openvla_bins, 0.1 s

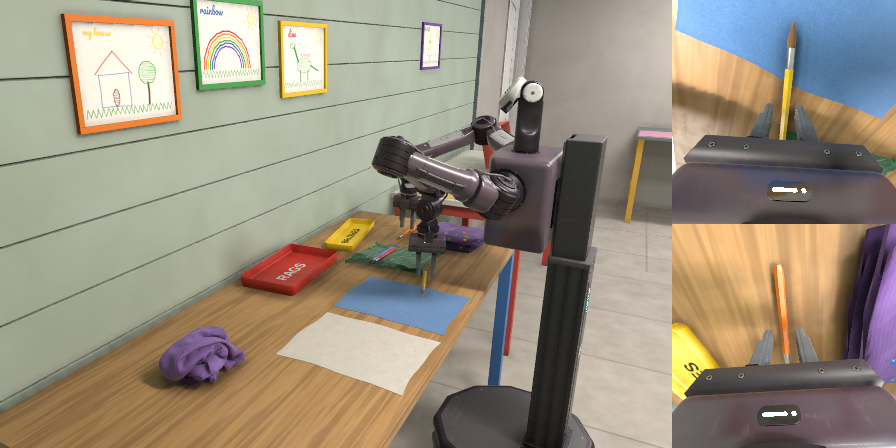R 284 4 2169, 0 95 31, 86 16 -49, 32. L 282 151 1714, 0 95 30, -98 -6 20, 32. Base. Camera 1486, 0 -95 -31

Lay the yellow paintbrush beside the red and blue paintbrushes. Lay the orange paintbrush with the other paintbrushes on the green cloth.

128 133 131 128 129 128 74 128 133 129 128 128 128 73 128 128 128
